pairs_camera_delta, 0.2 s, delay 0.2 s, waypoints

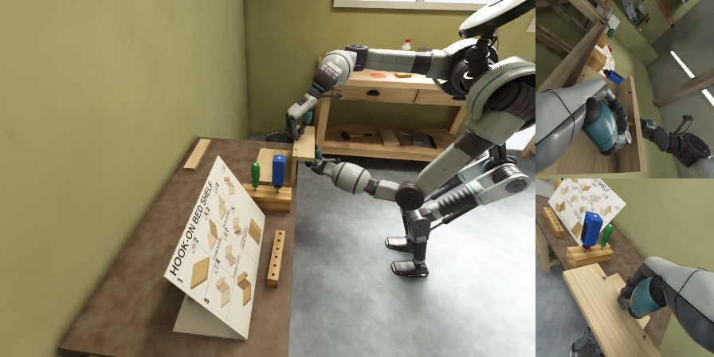R 124 -181 1110, -2 79 62, -93 22 -30, 0, tips 20 54 151, 31 62 154, 10 62 153. L 189 -161 1180, -29 -76 -58, 38 -64 66, 0, tips 24 -46 133, 28 -67 136, 9 -56 77. Base. Camera 727, 1 -78 -62

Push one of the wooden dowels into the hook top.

R: position x=-1 y=+11 z=+9 rotation rx=+0.2 ry=+0.2 rz=-0.2 grip=+1 thumb thumb_x=+7 thumb_y=+40 thumb_z=-22 index index_x=-3 index_y=-27 index_z=-14 middle middle_x=-3 middle_y=-13 middle_z=-7 | L: position x=-2 y=-2 z=-2 rotation rx=-0.2 ry=+0.6 rz=-0.8 thumb thumb_x=+3 thumb_y=-13 thumb_z=-8 index index_x=+3 index_y=+14 index_z=-9 | base forward=+0 left=-1 turn_left=+0.0
